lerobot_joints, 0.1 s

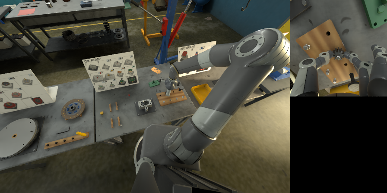R joints 34 38 43 121 -55 44 34, 514 27 42, 0 0 -100, 99 -11 0, 29, tips 0 -28 175, 30 104 172, 0 24 178, -30 106 171. Torso joints 759. Base. Head 8 60. Camera 7 166 792, 50 7 -87, 14 -99 0
{"j1.pos": 33.5, "j2.pos": 38.3, "j3.pos": 43.4, "j4.pos": 120.6, "j5.pos": -55.0, "j6.pos": 44.4, "j7.pos": 34.5, "grip.pos": 19, "thumb_x.pos": 0.0, "thumb_y.pos": -28.3, "thumb_z.pos": 175.4, "index_x.pos": 30.3, "index_y.pos": 104.2, "index_z.pos": 171.5, "middle_x.pos": 0.0, "middle_y.pos": 24.0, "middle_z.pos": 177.8, "ring_x.pos": -30.3, "ring_y.pos": 105.9, "ring_z.pos": 171.3, "t1.pos": 759.3, "forward.pos": 0.0, "left.pos": 0.0, "turn_left.pos": 0.0, "pan.pos": 8.0, "tilt.pos": 60.0}

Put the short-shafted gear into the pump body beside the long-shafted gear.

{"j1.pos": 34.4, "j2.pos": 36.7, "j3.pos": 44.9, "j4.pos": 120.8, "j5.pos": -53.6, "j6.pos": 45.8, "j7.pos": 32.9, "grip.pos": 10, "thumb_x.pos": 0.0, "thumb_y.pos": -18.5, "thumb_z.pos": 172.3, "index_x.pos": 30.3, "index_y.pos": 95.2, "index_z.pos": 175.5, "middle_x.pos": 0.0, "middle_y.pos": 6.2, "middle_z.pos": 171.4, "ring_x.pos": -30.3, "ring_y.pos": 101.9, "ring_z.pos": 173.3, "t1.pos": 759.4, "forward.pos": 0.1, "left.pos": 0.0, "turn_left.pos": 0.0, "pan.pos": 8.0, "tilt.pos": 59.9}
